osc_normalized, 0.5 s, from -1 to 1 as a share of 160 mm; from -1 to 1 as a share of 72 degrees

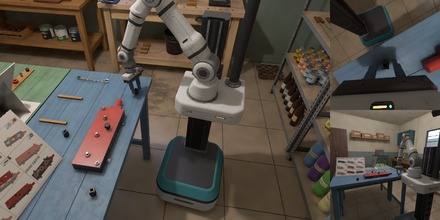R 29 -387 34, 7 22 -97, 95 -30 0, 43. Base. Camera 1042 67 898, -70 -19 -68, -27 96 1

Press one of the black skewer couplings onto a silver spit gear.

[0.001, 0.001, -0.009, 0.000, 0.000, 0.000, 0.84, 0.000, 0.000, 0.000]
